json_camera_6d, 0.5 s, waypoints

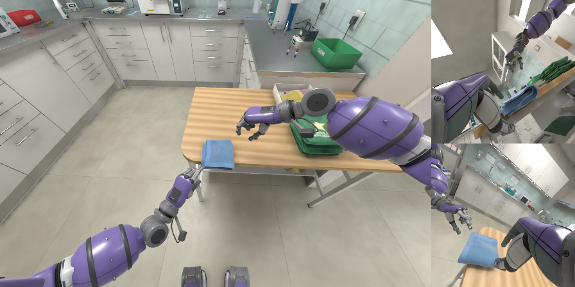R 105 -29 502, -25 53 81, -91 -41 0, 17, tips 15 25 125, 15 69 125, 7 44 74, -10 40 66. L -59 122 549, 46 -30 84, -24 86 44, 38, tips 15 -11 124, 15 -83 126, 6 -44 74, -10 -40 66. Base. Head 0 52. Camera 1310, 0 -62 -78
{"right": {"position": [0.105, -0.029, 0.502], "rotation": [-0.332, 0.738, -0.588, -0.911, -0.413, -0.004], "gripper": 0.017, "thumb": [0.015, 0.025, 0.125], "index": [0.015, 0.069, 0.125], "middle": [0.007, 0.044, 0.074], "ring": [-0.010, 0.040, 0.066]}, "left": {"position": [-0.059, 0.122, 0.549], "rotation": [0.853, 0.408, -0.324, -0.244, 0.862, 0.444], "gripper": 0.038, "thumb": [0.015, -0.011, 0.124], "index": [0.015, -0.083, 0.126], "middle": [0.006, -0.044, 0.074], "ring": [-0.010, -0.040, 0.066]}, "base": [0.000, 0.000, 0.000], "head": [-0.002, 0.902]}

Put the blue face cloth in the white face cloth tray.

{"right": {"position": [0.104, -0.029, 0.502], "rotation": [-0.332, 0.738, -0.588, -0.911, -0.412, -0.003], "gripper": 0.017, "thumb": [0.015, 0.025, 0.125], "index": [0.015, 0.069, 0.125], "middle": [0.007, 0.044, 0.074], "ring": [-0.010, 0.040, 0.066]}, "left": {"position": [-0.030, 0.073, 0.579], "rotation": [0.853, 0.408, -0.324, -0.244, 0.862, 0.444], "gripper": 0.038, "thumb": [0.016, -0.011, 0.124], "index": [0.015, -0.084, 0.126], "middle": [0.006, -0.043, 0.074], "ring": [-0.010, -0.040, 0.065]}, "base": [0.000, 0.000, 0.000], "head": [-0.001, 0.902]}
